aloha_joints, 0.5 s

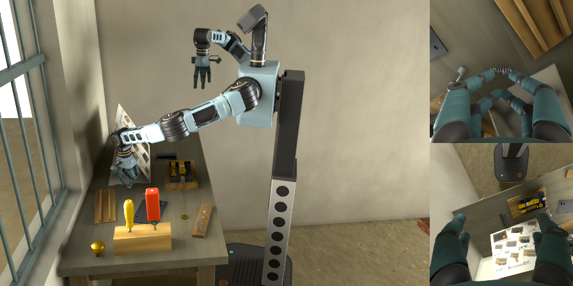R joints 123 47 -88 124 123 -98 -10, 325 -128 423, 0 0 -100, 0 100 0, 112, tips 19 -66 131, 19 66 131, -19 66 131, -19 -66 131. L joints 67 32 -88 56 -94 69 9, 564 236 48, -3 -11 -99, 97 -23 0, 22, tips 19 19 130, 19 -19 130, -19 -5 131, -19 6 130. Torso joints 806. Base. Camera -80 1470 830, 19 -90 -40, -98 -22 2
[1.163, 0.557, -1.538, 0.970, -1.636, 1.201, 0.162, 0.19, 0.019, 0.019, 0.130, 0.019, -0.019, 0.130, -0.019, -0.005, 0.131, -0.019, 0.006, 0.130, 2.140, 0.824, -1.544, 2.168, 2.145, -1.711, -0.179, 1.00, 0.019, -0.066, 0.131, 0.019, 0.066, 0.131, -0.019, 0.066, 0.131, -0.019, -0.066, 0.131, 0.806, 0.000, 0.000, 0.000]

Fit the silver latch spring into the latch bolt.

[1.187, 0.978, -1.599, 1.666, -1.702, 1.232, 0.125, 0.06, 0.019, 0.014, 0.128, 0.019, -0.011, 0.128, -0.019, 0.007, 0.125, -0.019, -0.006, 0.124, 2.141, 0.824, -1.544, 2.166, 2.145, -1.712, -0.181, 1.00, 0.019, -0.066, 0.131, 0.019, 0.066, 0.131, -0.019, 0.066, 0.131, -0.019, -0.066, 0.131, 0.805, 0.000, 0.000, 0.000]
